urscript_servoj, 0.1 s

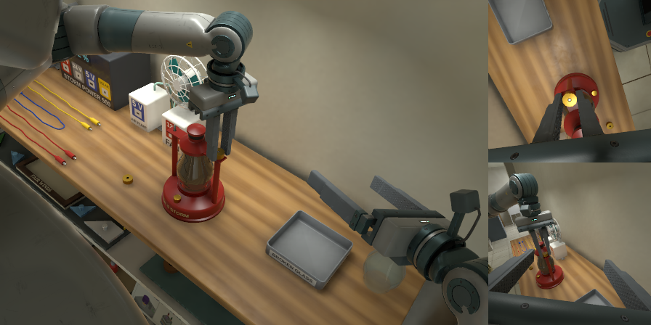R joints 32 41 -26 128 -105 50 8, 571 -69 314, 42 87 -24, 82 -48 -30, 128. L joints 78 42 -75 109 -96 99 -36, 580 216 196, 0 0 -100, -98 19 0, 25. Torso joints 770. Camera 44 -220 793, 61 42 -67, 64 -76 11
servoj([0.5516, 0.7125, -0.4558, 2.2411, -1.8281, 0.8698, 0.1396]) # right
rq_move(0) # right
servoj([1.3662, 0.7351, -1.3083, 1.8945, -1.6799, 1.7336, -0.6366]) # left
rq_move(205) # left
set_torso([0.770])

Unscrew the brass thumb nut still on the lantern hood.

servoj([0.5525, 0.7121, -0.4560, 2.2416, -1.8290, 0.8706, 0.1411]) # right
servoj([1.3482, 0.7346, -1.2847, 1.8965, -1.6882, 1.7491, -0.0462]) # left
rq_move(255) # left
